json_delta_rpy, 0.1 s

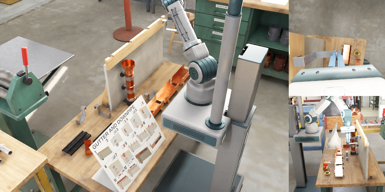R 453 -519 357, 4 -25 -97, -99 -16 0, 4. Base. Camera -311 1072 1211, 43 -64 -64, -85 -53 -4

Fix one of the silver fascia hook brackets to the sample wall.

{"arm": {"position": {"x": 8.4, "y": -3.9, "z": 9.1}, "rotation": {"roll": 0.1, "pitch": -0.4, "yaw": -1.6}, "grip": 0.00}}
